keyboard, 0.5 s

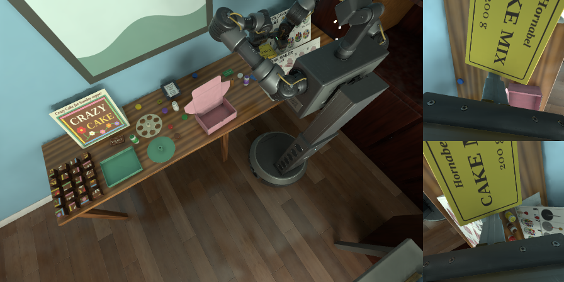R 345 898 1028, -8 96 28, -32 -29 90, 0. L 176 897 967, -11 96 27, 32 29 -90, 0. Base. Camera 1219, -5 91 41, 100 6 0

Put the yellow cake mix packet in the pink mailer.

B 0 0 0.6
